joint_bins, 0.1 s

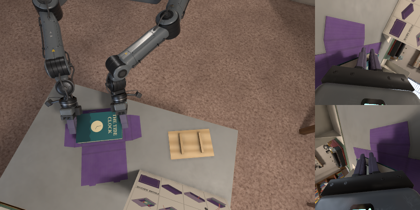R joints 88 19 -103 49 -34 -10 16, 829 -166 79, 73 14 -67, -65 -19 -74, 13. L joints 90 -3 -105 43 -60 -33 60, 768 62 78, 70 26 -67, 65 17 74, 13. Torso joints 380. Base. Camera 974 198 890, -38 0 -93, -14 99 6

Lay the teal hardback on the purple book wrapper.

128 128 128 128 128 128 128 34 128 128 128 128 128 128 128 34 128 128 128 128
